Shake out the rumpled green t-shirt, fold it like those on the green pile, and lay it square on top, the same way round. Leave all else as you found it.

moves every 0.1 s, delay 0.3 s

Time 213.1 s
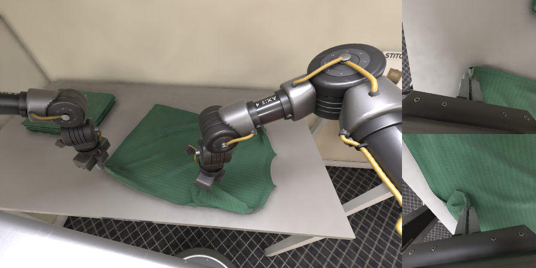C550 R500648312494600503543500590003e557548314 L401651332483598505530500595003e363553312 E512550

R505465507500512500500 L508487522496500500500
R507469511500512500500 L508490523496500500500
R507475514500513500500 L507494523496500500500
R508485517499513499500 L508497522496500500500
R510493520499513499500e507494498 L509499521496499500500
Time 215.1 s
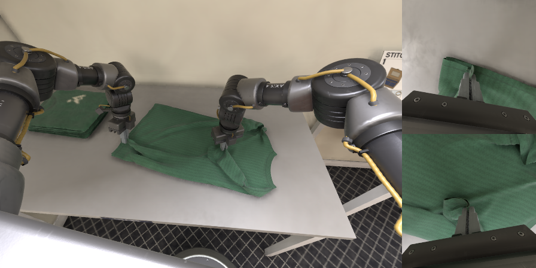C550 R519653354498600506595500532003e563554314 L413656366484596478528526592003e399555336 E512550

R500500500
hold
R502500501 L500500500
R506501501 L500501500
R510502503 L500502500
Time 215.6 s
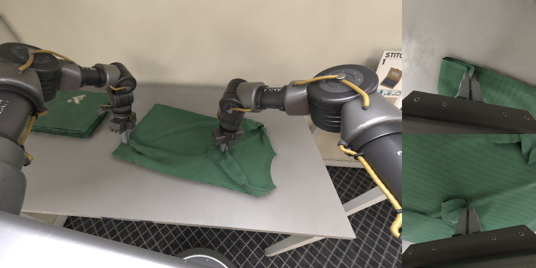C550 R520655355498600507595500530003e562557315 L413657367484596478529526592003e400556337 E512550

R513504505 L499503501
R514504505 L499503501
R512503504 L499503501
R508502503500500500521 L499502500500500500519
hold
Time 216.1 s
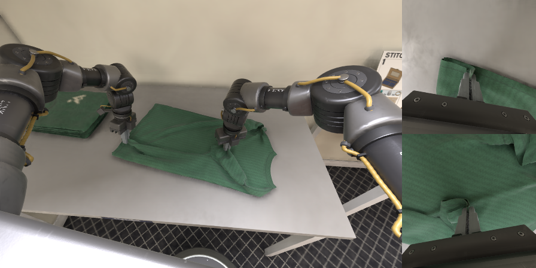C550 R524656356498600507595500530003e564557315 L412658367484596478528526592003e401556337 E512550

hold
hold
L500500500
hold
hold
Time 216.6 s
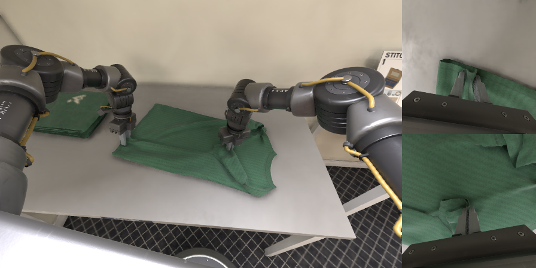C550 R527657357498600507595500530016e566558314 L412658367484596477528526592022e401557337 E512550

hold
R500493500500500500503 L500494501500500500504
R501481501 L501482503
R505466502501501500503 L501470509501500499510
R509456503502503501500 L501463514504500499500
R517453503504505502500 L501462521509500499503
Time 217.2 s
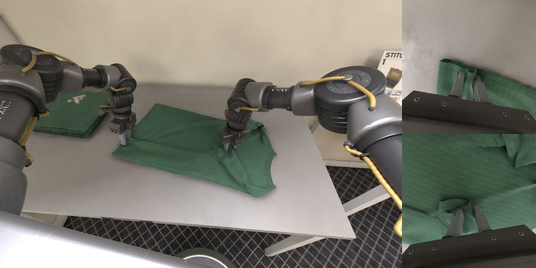C550 R527654357498600507595500530027e567556314 L412656367484596477528526592023e401555337 E512550

R525456503505506502500 L501465525513500498500
R534463502505507503503e540472489 L499469530516501497500
R538470502505506503500 L498472534517501497500e483481490
R543476501505506503500 L497476537518501497506e486484491
R546479500504506502500 L496479541518501497500
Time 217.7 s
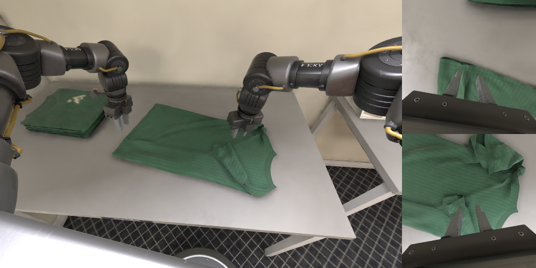C550 R534635359496599513597500524033e577544313 L413640377487599491529513595035e397546335 E512550

R550483499504506502500 L496484540516501497500
R551487499504505502500 L497490535513501498500
R548492499503504502505 L497496524509500499500
R537495499502503501500 L499499511505500499500
R524497499 L500499503502500499504
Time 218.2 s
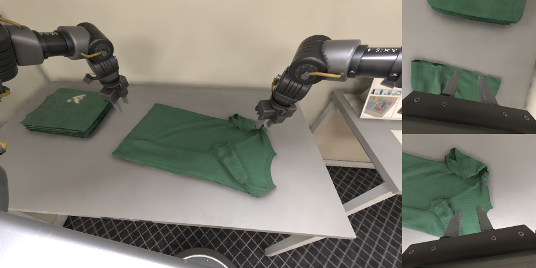C550 R557623359494597522599503514033e599534304 L411629396492598519531484594041e391539332 E512550

R510498500501501500497 L499500500
R502499500
L499500500500500500497
L500500500
hold
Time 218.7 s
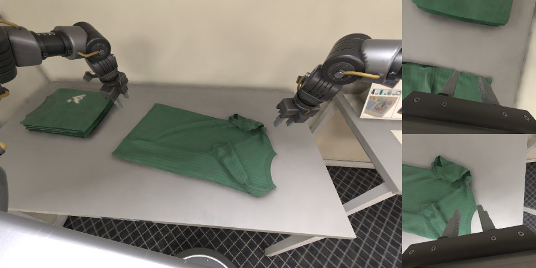C550 R570621359493597525599505510035e612534297 L410628400494597525531478593045e390540331 E512550

hold
hold
B501500500
B509500500
B523500500
B538500500
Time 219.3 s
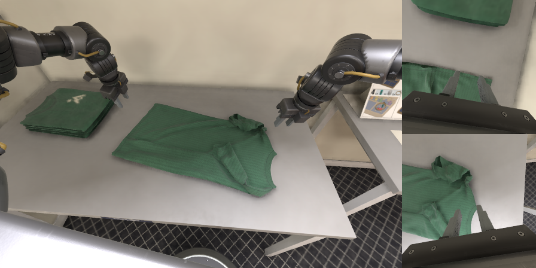C550 R570621359493597525599504510035e612534297 L410628400493597525531478593042e390540331 E512550

B549500500
B555500500
B554500500
B546500500
B534500500
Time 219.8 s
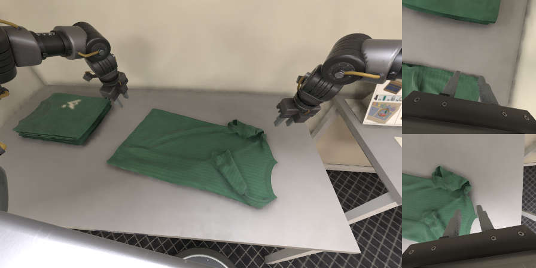C549 R570621359493597525599504510035e612534297 L410628400494597525531478593042e390540332 E512550

B517500500
hold
hold
hold
hold
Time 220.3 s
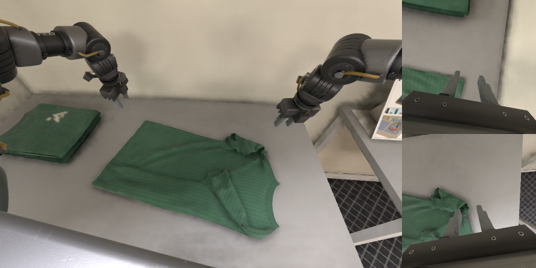C550 R570622358493597524599505510035e611534295 L410629399493597524531479593042e389540330 E512550

hold
hold
hold
hold
R493505498499504500504 L505503499499500501500
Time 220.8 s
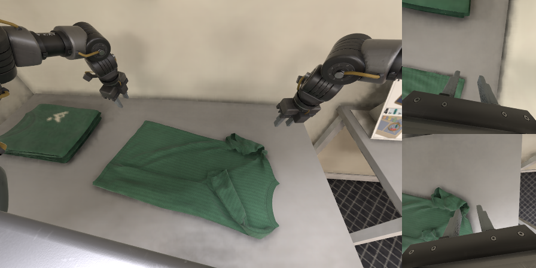C550 R570621358493597525599505510035e611534296 L410629400493597525531478593042e389540331 E512550

R487512497497509500500 L510509499497500502500
R479518495496513500500 L516514499496500503500
R477520494496516500500 L518516499495499503500
R474521492496517499500 L520517498495499503500
R474522491495517499500 L520516497495499504500
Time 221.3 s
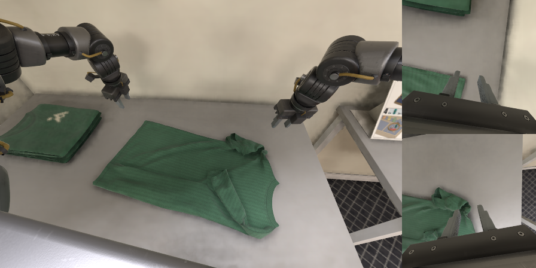C550 R568623358495597524600505504039e609535299 L412630400492597523531480593042e392541333 E512550

R474522491495517500500 L520517497495500504500
R474523492495516500500 L520516498495499504500
R474523493495516500500 L519516498495499504500
R474522493495516499500 L519516499495499503500
R478518494496514500500 L515514499495500503500
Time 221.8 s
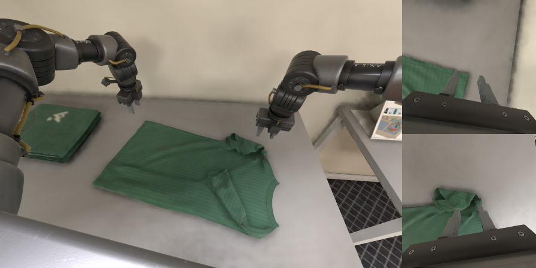C550 R554635354501599516596503473039e595544307 L423639399486598514531491595042e409547339 E512550

R484513496497511500500 L511510500497500502500
R491507498 L506505500
hold
L500500499
hold
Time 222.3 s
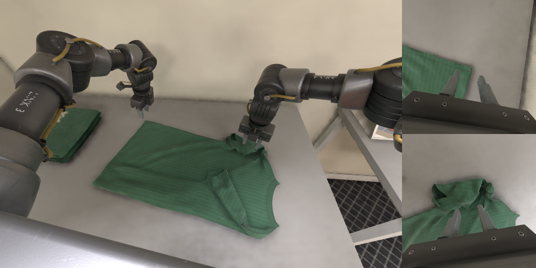C550 R544644351504600508587500451039e584551311 L430645398481598507530499595042e422553342 E512550

hold
R501506500500500500505 L502505498
R500513500500500500504 L503511496
R500519501 L504518494
R500520502 L504521496
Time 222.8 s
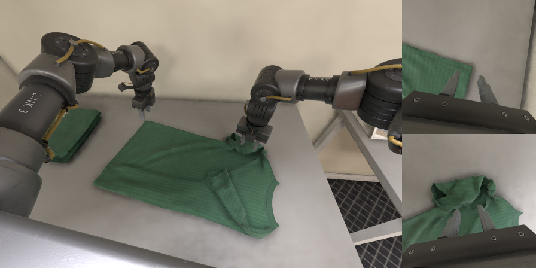C550 R543644351504600508587500451039e584552311 L430646398481598507530499595042e422553342 E512550

R501522501 L504525497
R500522500 L502524498
R500519500 L501520499
R500515500 L500514500
R500508499 L500508500
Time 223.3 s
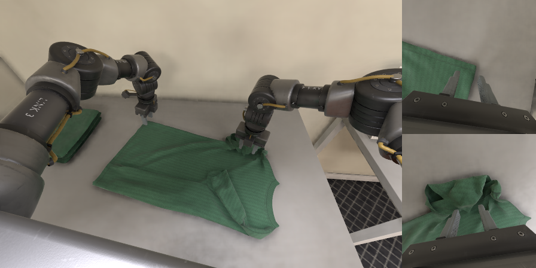C550 R543654352504600507587500451043e582559312 L432656396481598507530499595042e423560342 E512550

L500504500500500500500
L500504500
hold
R500500501500500500490 L500503500500500500492
R500500501500500500490
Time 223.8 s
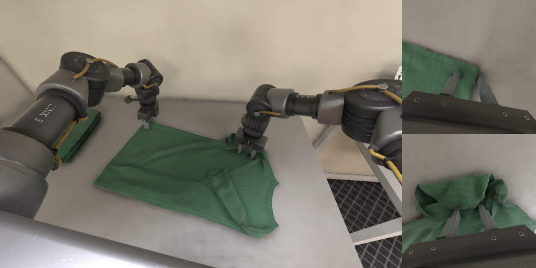C549 R543659352504600508587500451043e582562312 L432660397481598507530499595042e425563342 E512550

hold
hold
hold
L500503500500500500497
hold
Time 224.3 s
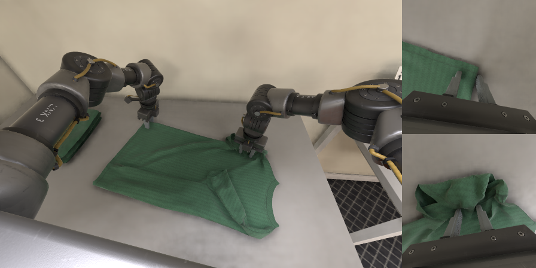C550 R543659352504600508587500451033e582562312 L432660396480598506530500595034e425563342 E512550

R500500500500500500505
hold
R500500501500500500490 L500503501500500500490
L500503501500500500490
L500503500500500500503
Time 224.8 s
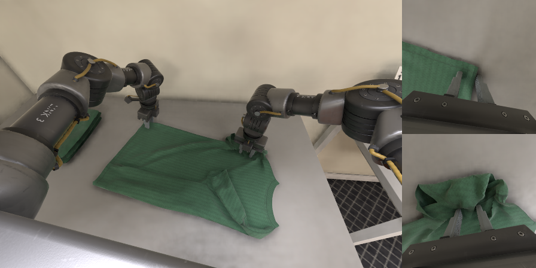C550 R543659352504600508587500451038e582562312 L432660396480598506530500595031e425563342 E512550

hold
hold
hold
R500501500500500500490 L500503500500500500490
R500501500500500500490 L500502500500500500490
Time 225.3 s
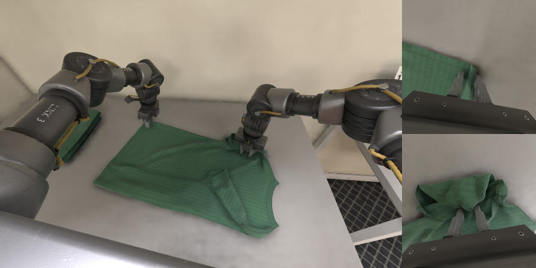C550 R543659352504600508587500451026e582562312 L432660396480598506530500595025e426563342 E512550

L500502499500500500490
hold
hold
hold
R500500500500500500492 L500503500500500499492
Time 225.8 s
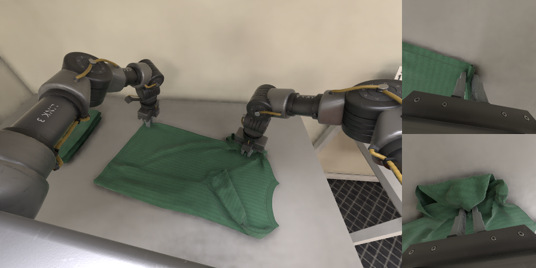C550 R543659352504600508587500451016e582562312 L432660396480598506530500595015e425563342 E512550

R500500500500500500492 L500502500500500499492
R500500500500500500503 L500502500500500500493
R500500501 L500502501500500500503
R500500501500500500495 L500502500500500500495
hold
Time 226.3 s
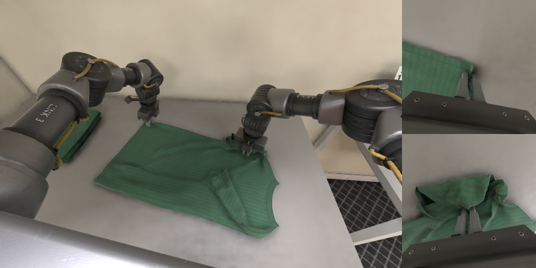C550 R543659352504600508587500451007e582562312 L432660396481598506530500595006e425563342 E512550

L499502500
hold
hold
hold
hold
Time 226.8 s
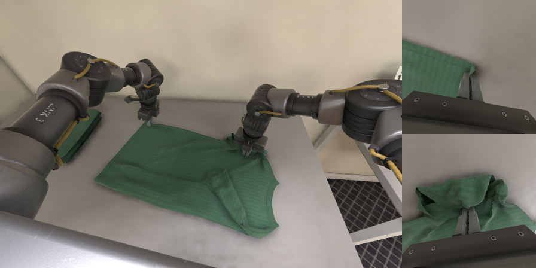C550 R543659352504600508587500451003e582562312 L432660396481598506530500595003e425563342 E512550

hold
R500499501
R499492504 L498499500
R499484508e495486503 L497496500
R498475511 L496492501
R498471512 L496489501
R499472511 L497489500
R500479509 L498492500
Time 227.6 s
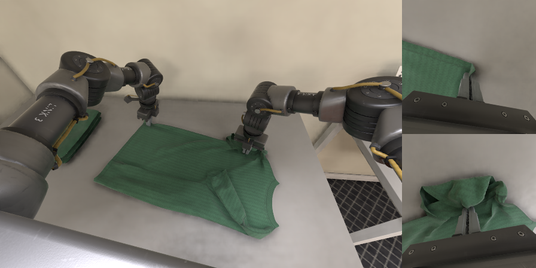C550 R543656353504600508587500451003e581559312 L432659396480598506530500595003e424563342 E512550

R500489505
R500496502
hold
L500499500
hold
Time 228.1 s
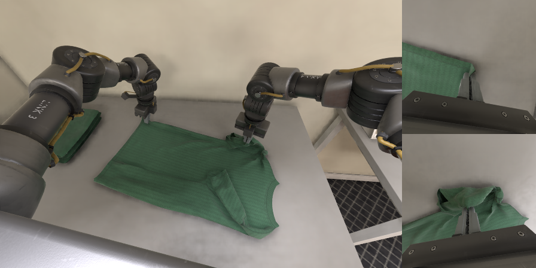C550 R543645358504600508587500451003e579552313 L431655396481598506530500595003e423560342 E512550

hold
hold
hold
R500494505502499499500 L499500500
R501487511504498499500 L498501500
R502480517506497498500
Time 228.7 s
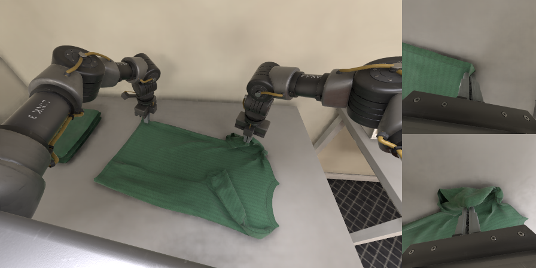C550 R543645358504600508587500451003e579552313 L431655396481598506530500595003e423560342 E512550

R502479521508496498500 L498501500
R502482526510495498500 L498500501
R502488529512494498500 L497501500
R502496531512495499500 L497501500
R501503531511495499500 L497501501
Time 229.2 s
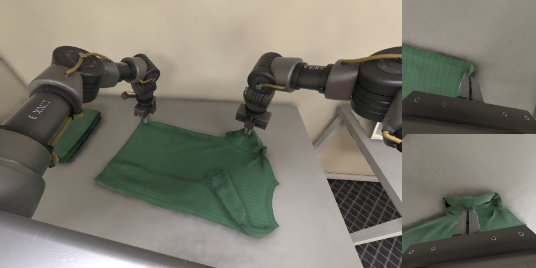C550 R544636367506598519590503456003e578547313 L430656397481598506530500595003e422560342 E512550

R501511528510496500500
R500517526509496500500 L498501501
R501521523508497500500 L498501500
R501523521507498500500 L497501500
R500525518507498500500 L497501500
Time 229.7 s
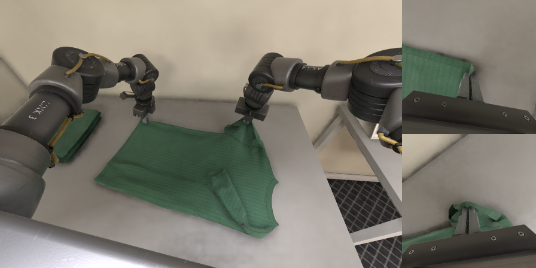C550 R544638380506594535593508463003e577548313 L429656397481598506530500595003e422560342 E512550

R499525516506498500500 L497501501
R500522513505498500500 L498501501
R500516509
R500510504502499500500 L499500499
hold
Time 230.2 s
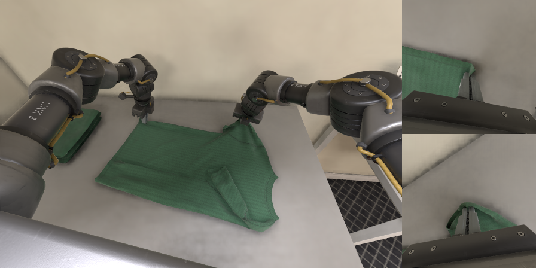C550 R544650390504589546594511468003e573561313 L427657397481598506530500595003e422561342 E512550

hold
hold
hold
hold
R499488495499500500500 L499497498501500500500
R498476489498499500500 L499493496502500499500
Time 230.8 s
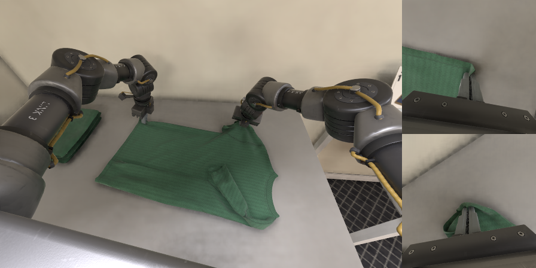C550 R544653391504588547594512469003e573563313 L427657397481598506530500595003e421561342 E512550

R497466483497498500500e512467500 L498490493502500499500
R495464478496498500500e510465499 L497489492503501499500
R494464475495498499500e510467497 L497489491503501499500
R493468473495498499500 L497491491503500498500
R493473473495498500500 L497491491502500498500
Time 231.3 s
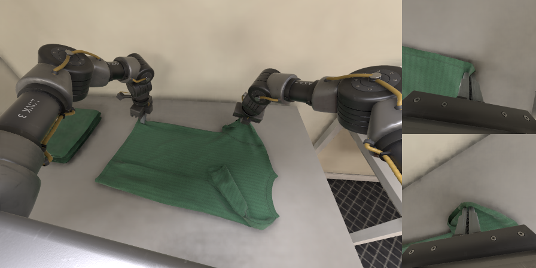C550 R543642385503590544595511471003e577553313 L426654395481598509531497595003e415557341 E512550

R492478471495498500500 L496493490502500498500
R491483468495498500500 L496493490503500499500
R489485465495498499500 L496494489503500499500
R488487461495498499500 L496495488503501499500
R487488458495498499500 L495496489503501498500
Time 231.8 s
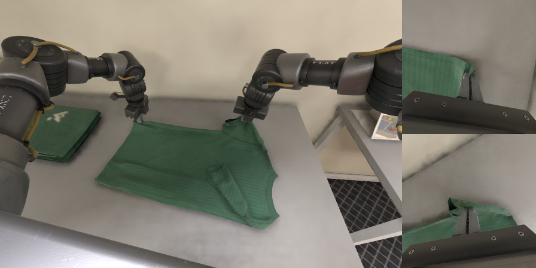C550 R540630373502592538596509473003e581543311 L425650391484598513531492595003e405553339 E512550

R488492456495498500500e502487497 L496497489
R488496457495498500500 L496498488502500498500
R489501458495498500500 L496500488503500499500
R489506459495498500500 L496502487503500499500
R487512459495498499500 L496504487503500499500
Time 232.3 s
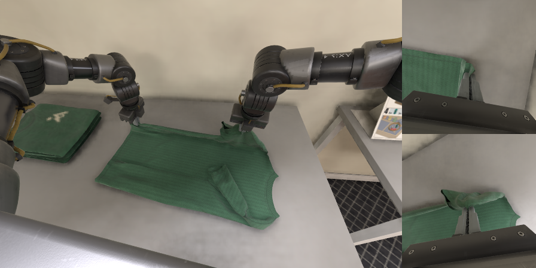C550 R533624351502595531597506476003e584535310 L422648385487597518531487594003e394551334 E512550

R487518460495498499500 L496505487503500498500
R487522462495498500500 L497507488503501498500
R489524466495498500500 L497507489503501498500
R491527469495498500500 L498507490503500499500
R493530473496498499500e488519505 L497508490503500499500
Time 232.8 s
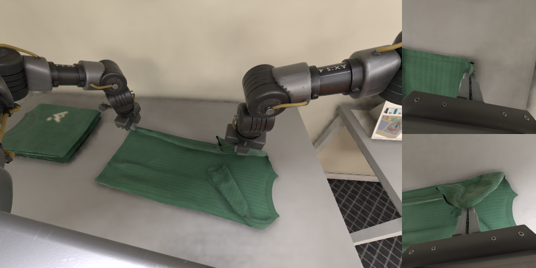C550 R527630332501597524598504479003e580538311 L420649379489596524531481593003e386552330 E512550

R493535474496498500500 L498510491503500499500
R493536477496498500500 L497510492503500498500
R495531483496498500500 L499508494
R497522490 L499506496
R499512496 L500503498501501500500
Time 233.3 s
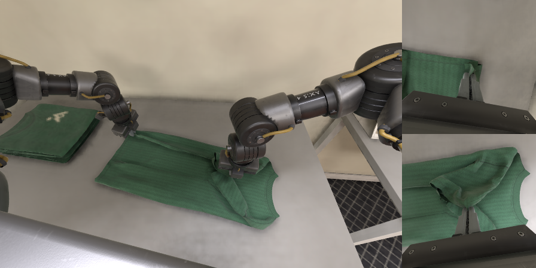C550 R523646318501599516598502482003e575550313 L419654374491595529531475592003e381555327 E512550

R500505498 L500501499
hold
hold
hold
hold
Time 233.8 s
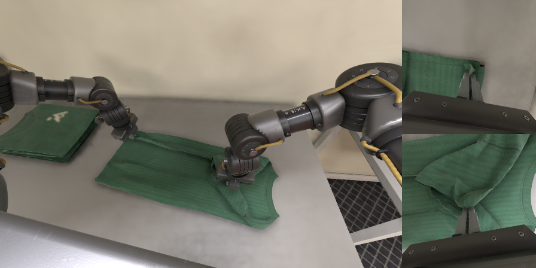C550 R522652315501599514599501483003e574555314 L419655373492595530532474591003e380556326 E512550

hold
R501500496 L500501499
R501501492 L499502498
R502502489 L498502498
R502503488 L498502498
R502503488 L498502498
R502503490 L498502498
hold
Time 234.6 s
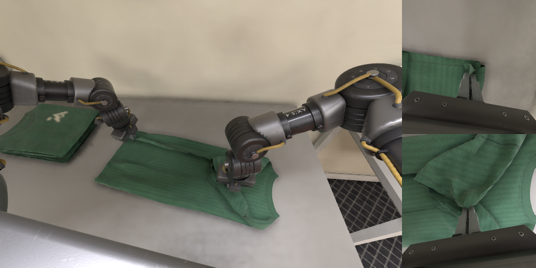C550 R522653312501599515599501483003e574556314 L418656373492595530532474591003e379557326 E512550

L499500499
hold
R500500499
hold
hold
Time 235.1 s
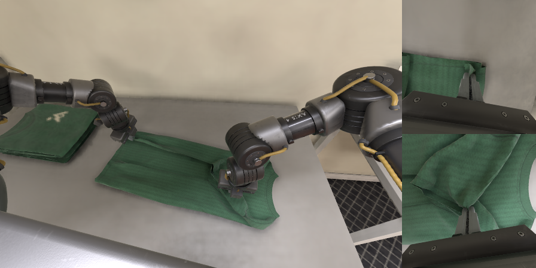C550 R523654309501599515599501483003e573557314 L418657372492595530532474591003e378557326 E512550

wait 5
R500500500500500500521 L500500500500500500519
hold
hold
hold
R500496499500500500503 L500496499500500500505
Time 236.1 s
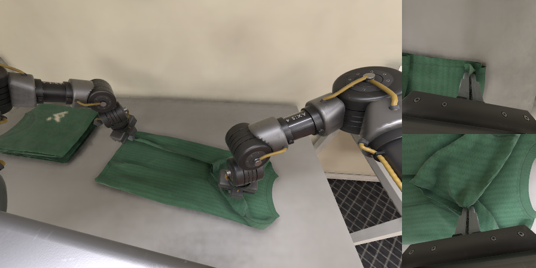C550 R523654309501599514599501483015e573557314 L418657372492595530532474591014e378557326 E512550

R499486498e497485501 L499485495
R500474497500499500505e496469500 L496472491500500500505
R501462497500497500500e499459498 L490463486
R506457499500496500500 L484461481499499500500
R514456503501494500500 L480462478498499501500
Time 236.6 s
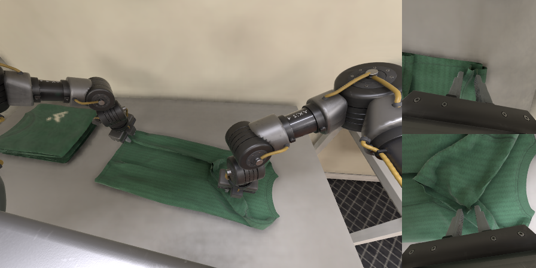C550 R523651308501599514599501483031e573555313 L417653371492595530532474591031e378556325 E512550

R523462506501493500505 L477465476497500501505
R531468508501492501500 L474467474497500501500
R535472510500493501500 L470468473498500501500
R539476512500493500500 L467472471498500501500
R541479513500494500503 L465476470497500501504
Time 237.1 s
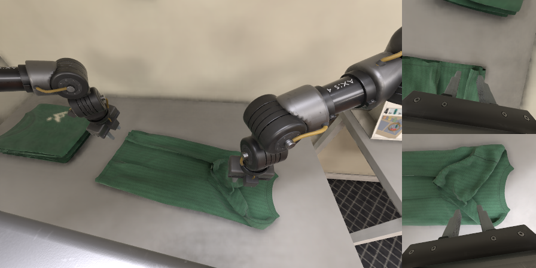C550 R531629310499599516600502494037e584534309 L407633360491596528531476592037e364545312 E512550

R543484515501495500500 L463481470
R543489516501495500500e544494473 L464484473498499502500e476503463
R544493516501495500500 L469490477e482500467
R541494516501496500500 L478494484499500501500e490496477
R535496513500497500500 L489498491e494498487
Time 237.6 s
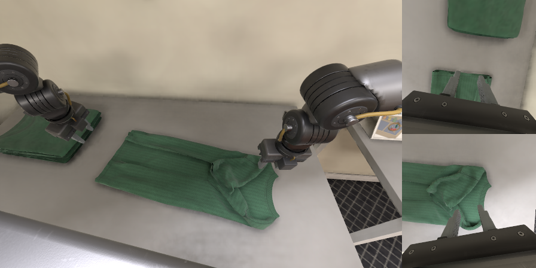C550 R551620317497599517600503504040e609528297 L389622345490596525531479593041e350545293 E512550

R526498510500498500505 L496499497499500500504
R514500505
hold
hold
R499499500500500500497
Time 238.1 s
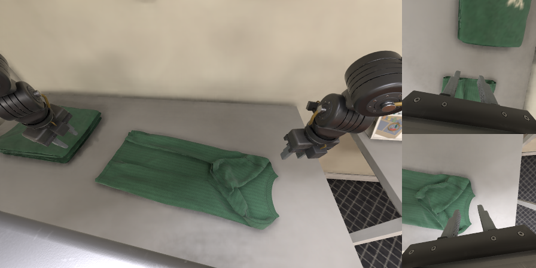C550 R566618322495598517599503510042e621529287 L383621341489597524531481593041e346545287 E512550

hold
R500500500
hold
L500500500500500500503
hold
